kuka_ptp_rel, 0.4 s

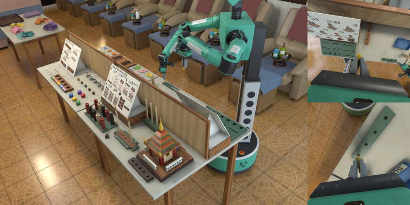R joints 73 26 -107 76 -100 63 59, 628 -154 888, -1 0 -100, 7 100 0, 8. L joints 105 74 -89 123 102 -101 89, 448 363 1278, -1 -1 -100, 62 -78 0, 8. Torso joints 821. Base. Camera 483 2085 2166, 10 -82 -57, -100 -7 -7

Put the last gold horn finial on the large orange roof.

R: PTP_REL {A1 8.21, A2 5.94, A3 1.10, A4 11.41, A5 2.92, A6 6.02, A7 5.21}
R: GRIP(0.4)
L: PTP_REL {A1 0.06, A2 -0.06, A3 0.04, A4 -0.04, A5 0.07, A6 -0.08, A7 0.04}
L: GRIP(0.4)
